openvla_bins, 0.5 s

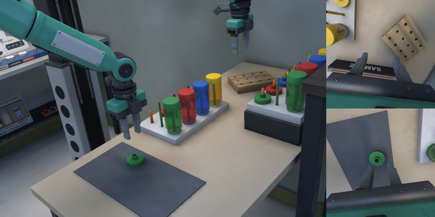R -92 70 1023, 12 88 46, 69 -40 60, 32. L 293 -226 1299, 12 88 46, 68 -41 61, 60. Base. Camera 626, -11 -88 -46

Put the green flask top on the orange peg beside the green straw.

127 162 131 128 128 128 75 128 128 128 128 128 128 139 128 128 128
